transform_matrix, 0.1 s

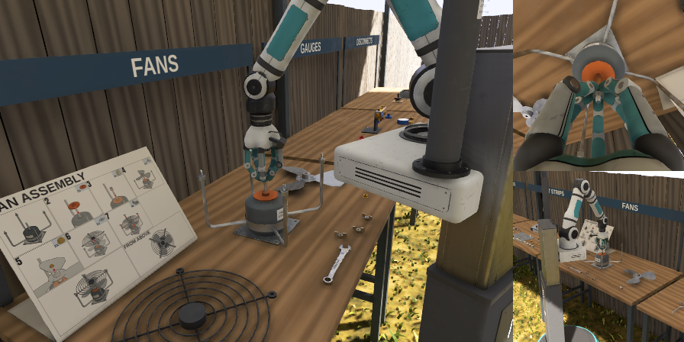R 405 235 168, 0 0 -100, 86 50 0, 12, tips 0 -15 145, 13 -4 146, 8 11 145, -9 11 145, -13 -5 145. Base. Camera -349 757 526, 78 -51 -35, -57 -82 -6
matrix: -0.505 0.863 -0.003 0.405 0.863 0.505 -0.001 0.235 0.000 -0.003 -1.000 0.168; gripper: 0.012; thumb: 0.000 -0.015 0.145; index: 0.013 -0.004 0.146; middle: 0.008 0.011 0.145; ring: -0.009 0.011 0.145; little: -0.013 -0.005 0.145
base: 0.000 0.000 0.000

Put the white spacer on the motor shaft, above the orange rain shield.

matrix: -0.505 0.863 -0.002 0.406 0.863 0.505 -0.001 0.235 0.000 -0.002 -1.000 0.147; gripper: 0.001; thumb: 0.000 -0.007 0.140; index: 0.001 0.001 0.138; middle: 0.003 0.001 0.139; ring: -0.002 0.000 0.138; little: -0.001 -0.001 0.137
